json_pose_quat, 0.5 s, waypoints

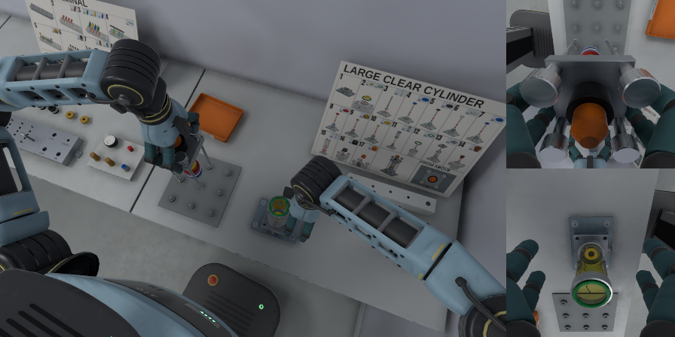R 404 -121 177, 0 0 -100, -99 -11 0, 100, tips 18 -58 131, 19 58 131, -19 58 131, -19 -58 131. L 374 155 347, 1 -1 -100, 99 11 0, 69, tips 18 42 131, 19 -43 131, -19 -43 131, -19 42 131. Base. Camera 212 -122 886, 32 21 -93, 45 -89 -5
{"right": {"position": [0.404, -0.121, 0.177], "rotation": [0.001, 0.744, -0.668, 0.001], "gripper": 0.100, "thumb": [0.018, -0.058, 0.131], "index": [0.019, 0.058, 0.131], "middle": [-0.019, 0.058, 0.131], "ring": [-0.019, -0.058, 0.131]}, "left": {"position": [0.374, 0.155, 0.347], "rotation": [0.005, 0.668, 0.744, -0.001], "gripper": 0.069, "thumb": [0.018, 0.042, 0.131], "index": [0.019, -0.043, 0.131], "middle": [-0.019, -0.043, 0.131], "ring": [-0.019, 0.042, 0.131]}, "base": [0.000, 0.000, 0.000]}

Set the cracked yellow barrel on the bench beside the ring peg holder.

{"right": {"rotation": [-0.001, 0.744, -0.668, 0.000]}, "left": {"position": [0.373, 0.157, 0.350], "rotation": [0.002, 0.669, 0.743, -0.001], "gripper": 0.054, "thumb": [0.018, 0.010, 0.124], "index": [0.019, 0.006, 0.115], "middle": [-0.019, 0.006, 0.115], "ring": [-0.019, -0.006, 0.116]}}
